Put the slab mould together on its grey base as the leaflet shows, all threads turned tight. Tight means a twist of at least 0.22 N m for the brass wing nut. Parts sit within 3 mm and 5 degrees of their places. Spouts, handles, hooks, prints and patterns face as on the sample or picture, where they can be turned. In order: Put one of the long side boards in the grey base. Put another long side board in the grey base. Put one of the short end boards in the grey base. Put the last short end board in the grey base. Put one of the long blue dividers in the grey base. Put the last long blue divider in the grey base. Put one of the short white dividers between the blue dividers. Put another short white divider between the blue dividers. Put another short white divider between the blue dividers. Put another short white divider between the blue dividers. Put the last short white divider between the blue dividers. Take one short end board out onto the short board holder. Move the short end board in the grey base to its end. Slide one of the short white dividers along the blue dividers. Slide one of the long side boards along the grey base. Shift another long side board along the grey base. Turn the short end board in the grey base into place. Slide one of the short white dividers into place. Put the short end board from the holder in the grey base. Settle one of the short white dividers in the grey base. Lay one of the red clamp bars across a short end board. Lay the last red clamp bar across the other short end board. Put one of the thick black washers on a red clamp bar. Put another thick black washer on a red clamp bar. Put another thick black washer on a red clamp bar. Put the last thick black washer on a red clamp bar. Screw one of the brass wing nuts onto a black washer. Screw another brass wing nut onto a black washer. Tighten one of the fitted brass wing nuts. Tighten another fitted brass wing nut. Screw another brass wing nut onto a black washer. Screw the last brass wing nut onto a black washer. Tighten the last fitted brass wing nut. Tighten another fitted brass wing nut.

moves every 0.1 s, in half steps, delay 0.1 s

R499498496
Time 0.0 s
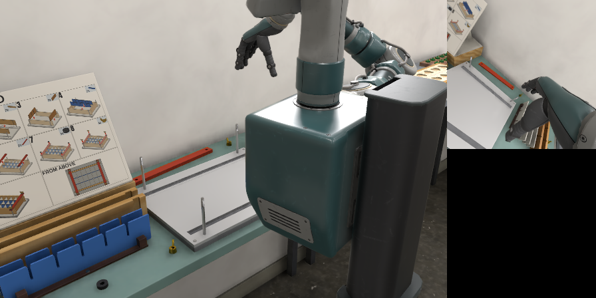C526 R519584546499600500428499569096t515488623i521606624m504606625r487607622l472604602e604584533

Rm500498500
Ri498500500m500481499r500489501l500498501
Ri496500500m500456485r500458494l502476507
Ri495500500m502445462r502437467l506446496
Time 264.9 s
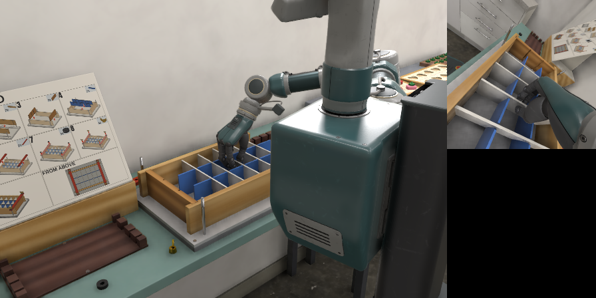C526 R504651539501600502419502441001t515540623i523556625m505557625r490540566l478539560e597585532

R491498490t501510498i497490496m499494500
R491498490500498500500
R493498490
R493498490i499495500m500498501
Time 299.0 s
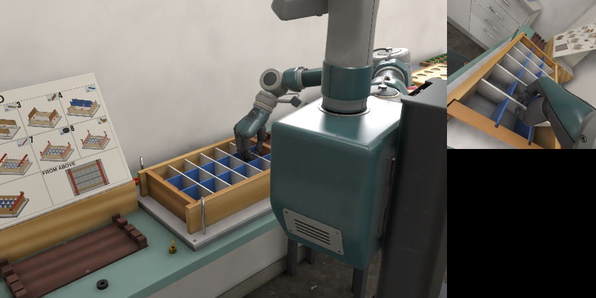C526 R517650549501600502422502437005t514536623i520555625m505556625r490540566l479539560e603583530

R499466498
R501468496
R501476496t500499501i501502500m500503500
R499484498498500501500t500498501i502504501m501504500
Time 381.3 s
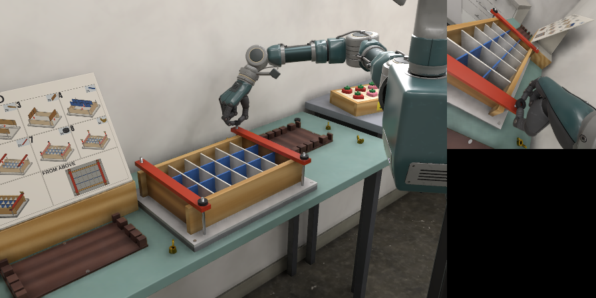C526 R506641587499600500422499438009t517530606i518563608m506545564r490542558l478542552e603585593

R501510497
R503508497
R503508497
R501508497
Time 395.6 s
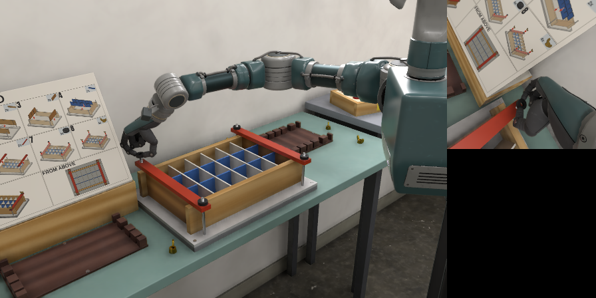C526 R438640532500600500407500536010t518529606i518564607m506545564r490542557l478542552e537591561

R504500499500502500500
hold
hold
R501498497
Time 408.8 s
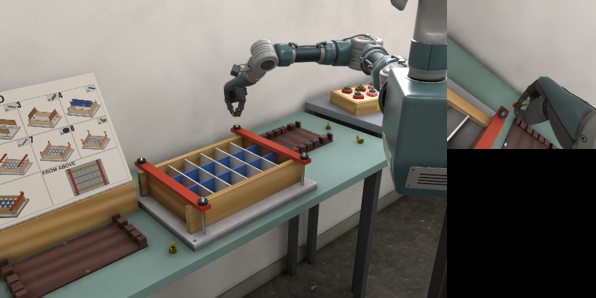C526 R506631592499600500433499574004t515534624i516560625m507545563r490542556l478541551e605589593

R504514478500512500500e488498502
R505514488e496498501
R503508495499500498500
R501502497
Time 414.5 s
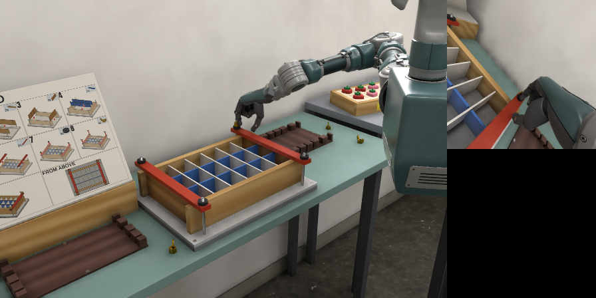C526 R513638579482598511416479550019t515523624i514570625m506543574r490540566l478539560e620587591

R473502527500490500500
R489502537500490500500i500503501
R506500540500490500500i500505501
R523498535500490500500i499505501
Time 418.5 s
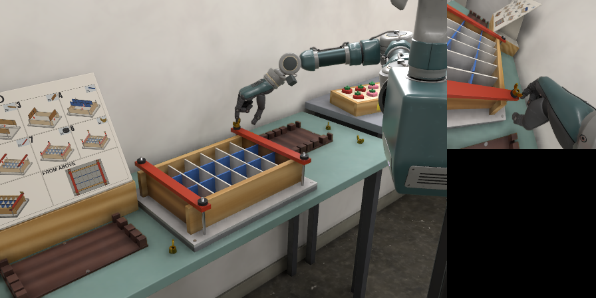C526 R514639592479598497403479486021t515523624i514573626m506543574r490540566l478539560e628585589

Ri500498500
Ri501500500
Ri500501500
Rt500502500i500499500
R501494497t501508499i501493499m500501500r500500499l500500499
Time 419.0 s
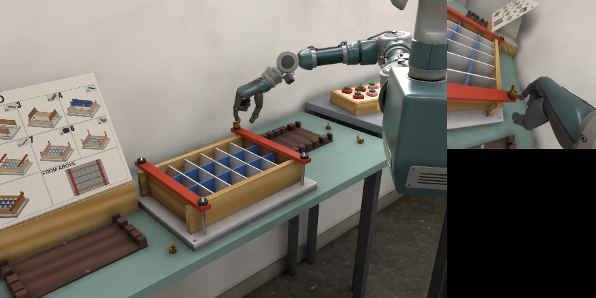C526 R513638593479598497403479486019t515523624i515570625m506543574r490540566l478539560e627586589

R501488497t500502500i500499500r500500501
R503478497t501510498i501491498r500500499
R508468498t499498501i499502501m500500501r500500501l501500500
R521466502
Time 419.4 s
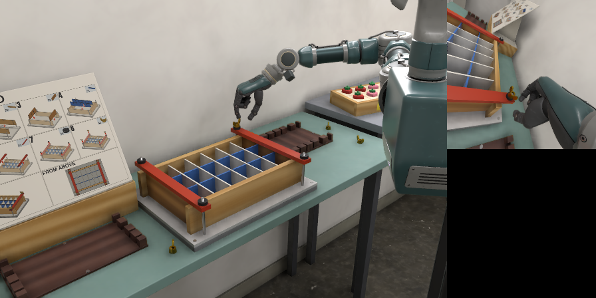C526 R513635593479598497403479486009t516530624i516564624m506544574r490540566l478539559e627585589

R536470508501498497500t499495501
R557482514
R572496515501498496500
R586510519501498496500
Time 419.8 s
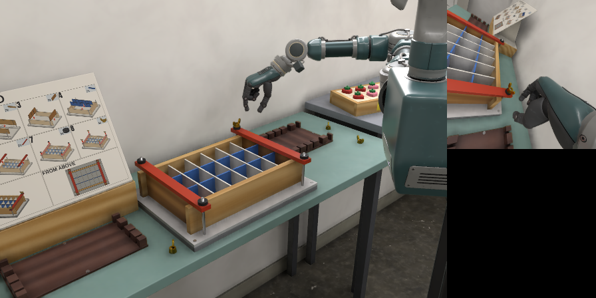C526 R523630596481598497403480485015t515526625i515568626m506543575r490540566l479539559e633584587

R595520520503498495500
R597524522502500493500
R598524519500500494500e561506462
R598524517500498494500
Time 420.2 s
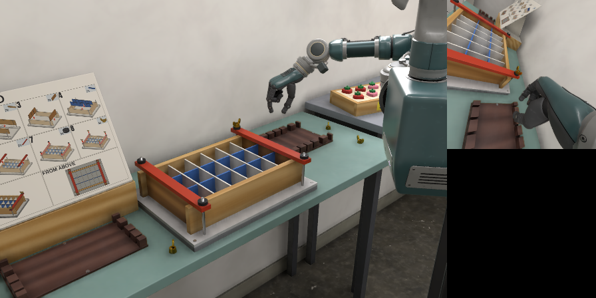C526 R543635601485599499402485484015t515526625i515568626m506543575r490540566l479539559e648582580

R597526514500498494500
R598526511502500493500
R598526511502500493500
R597528509500500494500
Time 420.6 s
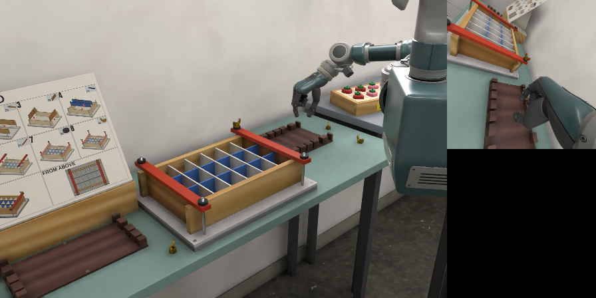C526 R565640604489599499402489483015t515526625i515568626m506543575r490540566l479539559e661583570

R596528512500500494500
R596528512502500493500
R596532512502500493500
R594534512500502494500
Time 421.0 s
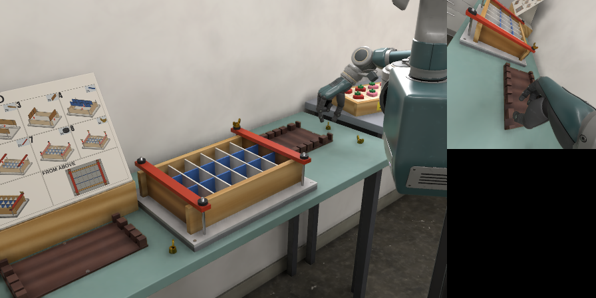C526 R587647607493600500402493483015t515526625i515568626m506543575r490540566l479539559e670585560

R592532513500502494500
R583532511500502494500
R573534511500502494500
R555530508
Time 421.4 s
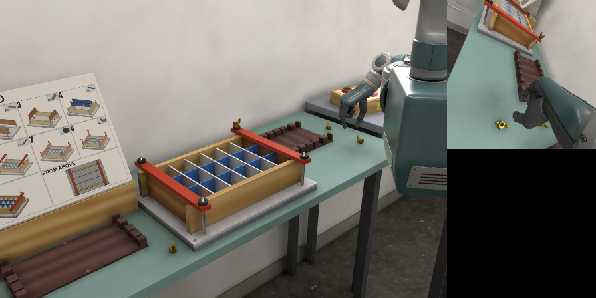C526 R607655610497600500401497485015t515526625i515568626m506543575r490540566l479539559e676587552

R537524505501500496500
R518516503
R504510501
R499504498
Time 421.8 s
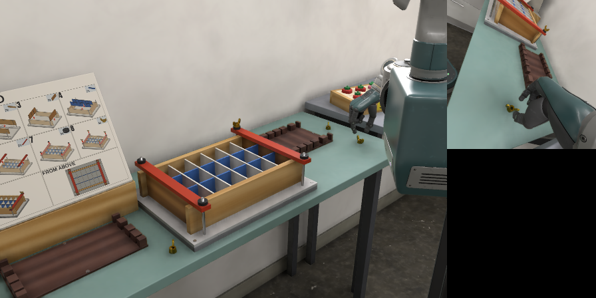C526 R614659611499600500401499485015t515526625i515568626m506543575r490540566l479539559e677589550

hold
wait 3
R496500499
R494500500
hold
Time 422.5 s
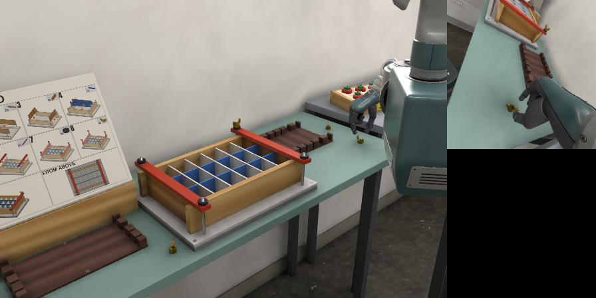C526 R614660611499600501401499485015t515526625i515568626m506543575r490540566l479539559e677590550

hold
R497500499
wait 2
R499500498500496500500
R499502496500490500500
R499508496500486500500
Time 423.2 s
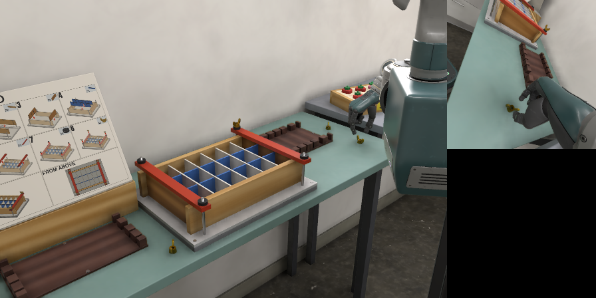C526 R614660611499600501401499484015t515526625i515568626m506543575r490540566l479539559e677590551

R501514496499484498500
R501520497501488497500
R499524498502492499500
R497524499
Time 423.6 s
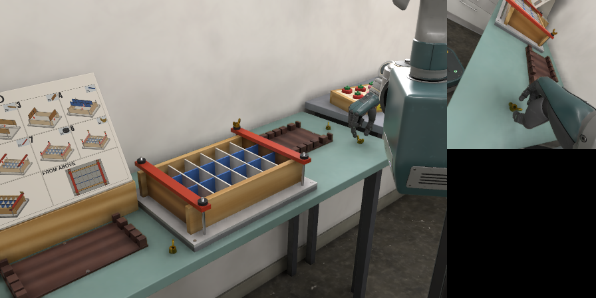C526 R614663611500600501404500474015t515526625i515568626m506543575r490540566l479539559e675592553

R497520499
R497512499
R499506496
hold
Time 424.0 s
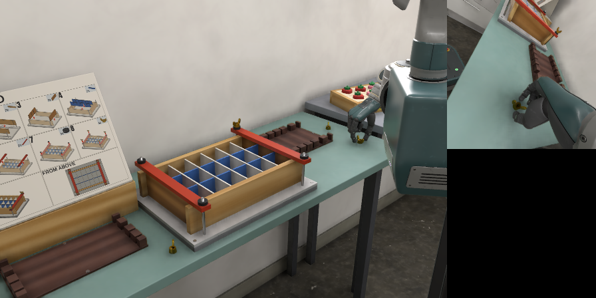C526 R614668611500600501404500472015t515526625i515568626m506543575r490540566l479539559e675594554

hold
R497500499
hold
Rt500503500i500497500
Rt500506500i500494500
Rt500506500i500494500
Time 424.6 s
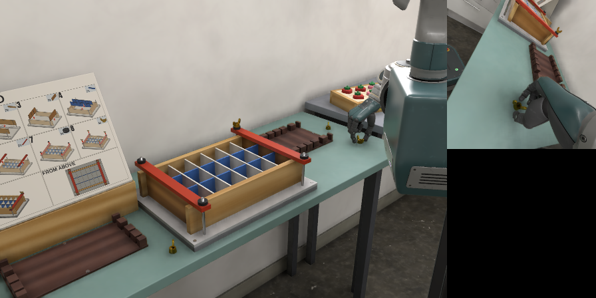C526 R614668611499600501404500472014t515527625i515567626m506543575r490540566l479539559e675594553

Rt500505500i501493500
Rt500505500i501493500
Rt500505500i501492500
Rt500502499i500495498
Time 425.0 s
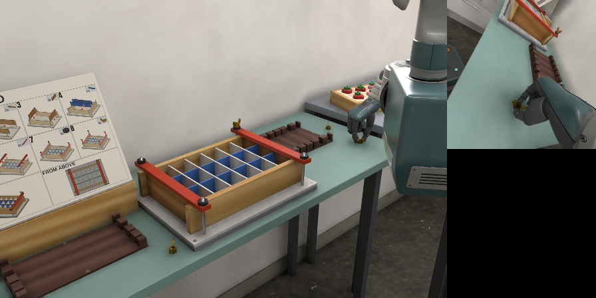C526 R614668611499600501404500472005t515533625i516562627m506543575r490540566l479539559e675594554

Rt501506498i501491497m500500498r500500498l500500499
Rt501510497i502490496m500500497r500500497l500500497
Rt501507498i501494498
Rt501508498i501493498m500500497r500500497l501500497
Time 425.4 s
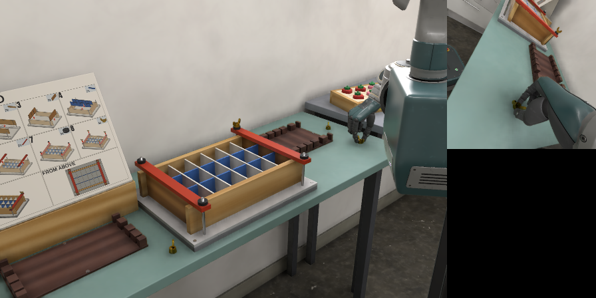C526 R614668611499600501404500472004t515533625i516559626m506544572r490540564l479539557e675594554

Rt501507498i501494498m500500497r500500497
Rt501506498i501495498m500500497r500500497l500501498
Rt501505499m500500497r500501498
hold
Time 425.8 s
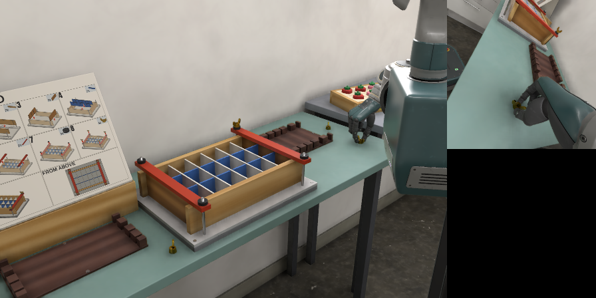C526 R614668611500600501404500472004t515533624i516560626m506544569r490540561l479540555e675594553

Ri500495499
hold
hold
hold
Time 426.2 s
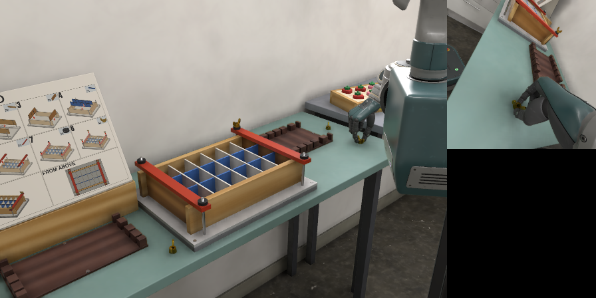C526 R614668611500600501404500472004t515533625i516560626m506544568r490541560l479540554e675594553

R497498499
R497494497
R488486487500494500500
R478478476500488500500
R465470463499480498500
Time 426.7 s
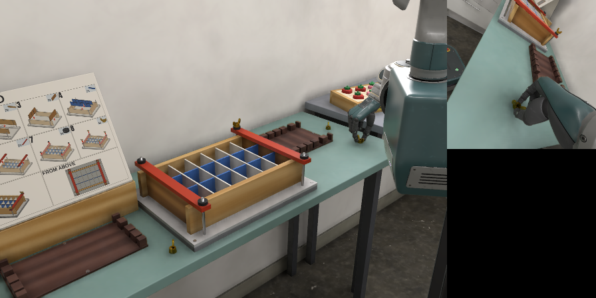C526 R613666610499600501404500471004t515533625i515560626m506544568r490541560l479540554e675593553

R455464449499472498500
R442460436498464501500
R433458427498460501500
R430458424500458500500
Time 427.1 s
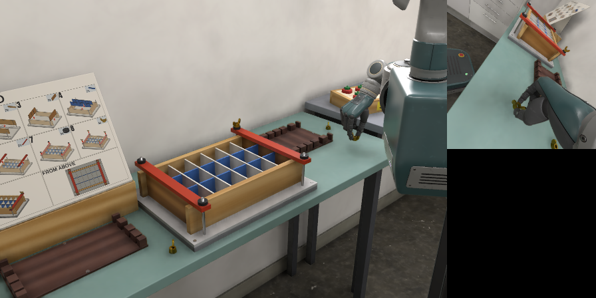C526 R604659600500600501412500452004t515533625i515560626m506544568r490541560l479540554e674589554

R429460422500456500500
R429460422498456501500t500506498i501494498
R429462422498458501500t500507498i501493498m500500499r499501499
R431462421498458501500t500506498i501494498l500500499
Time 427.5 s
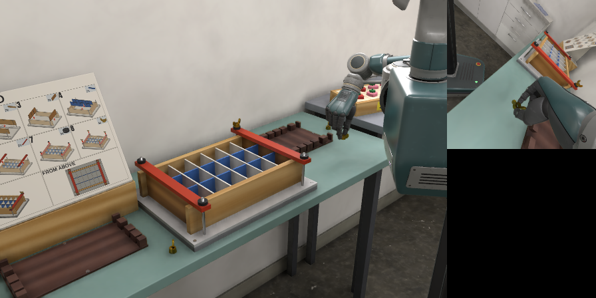C526 R589650583500600501433501426004t515533625i516560626m506544568r490541560l479540554e670586561

R430462419498458501500t500505499i501495499
R432464419500458500500l501500500
R432466417500460500500m500500501r500500501
R435466414498462501500e418510559
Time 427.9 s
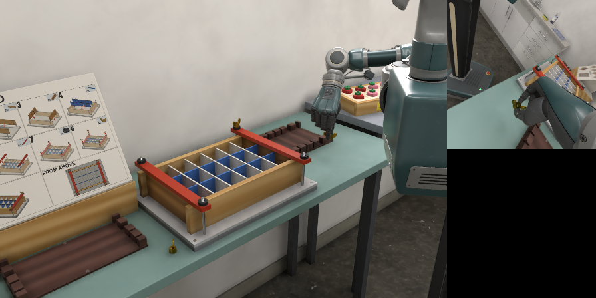C526 R574642566500600501459501409004t515533625i516560626m506544567r490542559l478540554e659585572

R437468413498462501500e409512558
R439470412498464501500
R441474414498466501500t500506498i500494498
R448482422498470501500t501507498i501493498m500500499r500500499
